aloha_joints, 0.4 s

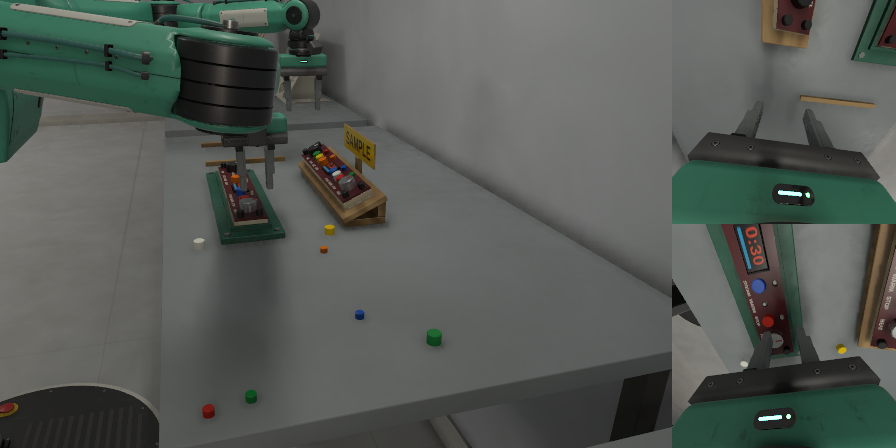R joints 82 30 -91 111 -98 88 -8, 501 -72 876, 0 -1 -100, 100 0 0, 36. L joints 86 45 -83 83 86 -93 -56, 677 310 944, 0 0 -100, -100 7 0, 60. Torso joints 592. Base. Camera 374 -1029 1179, 26 89 -37, 96 -28 0
[1.502, 0.784, -1.453, 1.445, 1.506, -1.630, -0.981, 0.54, 1.439, 0.527, -1.593, 1.945, -1.713, 1.534, -0.146, 0.32, 0.592, 0.000, 0.000, 0.000]

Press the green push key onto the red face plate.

[1.501, 0.784, -1.453, 1.444, 1.505, -1.630, -0.981, 0.54, 1.436, 0.741, -1.582, 1.935, -1.705, 1.517, -0.370, 0.32, 0.592, 0.000, 0.000, 0.000]
